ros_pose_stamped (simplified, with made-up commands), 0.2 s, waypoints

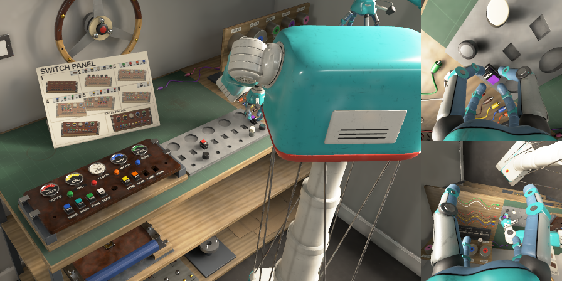R 387 -160 474, 0 0 -100, 0 100 0, 126, tips 0 -73 123, 72 0 123, 0 72 123, -72 0 123. L 507 125 47, 1 0 -100, -58 82 0, 35, tips 0 24 123, 24 0 123, 0 -24 123, -24 0 123. Base. Camera -996 509 1111, 78 -11 -62, -9 -99 6
right_pose: {position: {x: 0.3875, y: -0.1599, z: 0.4737}, orientation: {x: 0.000, y: -1.000, z: 0.000, w: 0.001}}
right_gripper: {position: 0.1261}
right_thumb: {thumb_x: 0.0000, thumb_y: -0.0726, thumb_z: 0.1232}
right_index: {index_x: 0.0724, index_y: 0.0000, index_z: 0.1233}
right_middle: {middle_x: 0.0000, middle_y: 0.0724, middle_z: 0.1233}
right_ring: {ring_x: -0.0724, ring_y: 0.0000, ring_z: 0.1233}
left_pose: {position: {x: 0.5066, y: 0.1254, z: 0.0466}, orientation: {x: -0.304, y: 0.953, z: -0.001, w: 0.003}}
left_gripper: {position: 0.0346}
left_thumb: {thumb_x: 0.0000, thumb_y: 0.0243, thumb_z: 0.1232}
left_index: {index_x: 0.0241, index_y: 0.0000, index_z: 0.1227}
left_middle: {middle_x: 0.0000, middle_y: -0.0237, middle_z: 0.1230}
left_ring: {ring_x: -0.0240, ring_y: 0.0000, ring_z: 0.1228}
base: {forward: 0.0000, left: 0.0000, turn_left: 0.000}

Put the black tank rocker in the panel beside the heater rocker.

right_pose: {position: {x: 0.3876, y: -0.1597, z: 0.4736}, orientation: {x: 0.000, y: -1.000, z: 0.000, w: 0.001}}
left_pose: {position: {x: 0.5066, y: 0.1252, z: 0.0412}, orientation: {x: -0.304, y: 0.953, z: -0.001, w: 0.004}}
left_gripper: {position: 0.0348}
left_thumb: {thumb_x: 0.0000, thumb_y: 0.0244, thumb_z: 0.1233}
left_index: {index_x: 0.0245, index_y: 0.0000, index_z: 0.1228}
left_middle: {middle_x: 0.0000, middle_y: -0.0240, middle_z: 0.1231}
left_ring: {ring_x: -0.0243, ring_y: 0.0000, ring_z: 0.1229}
base: {forward: 0.0000, left: 0.0000, turn_left: 0.001}
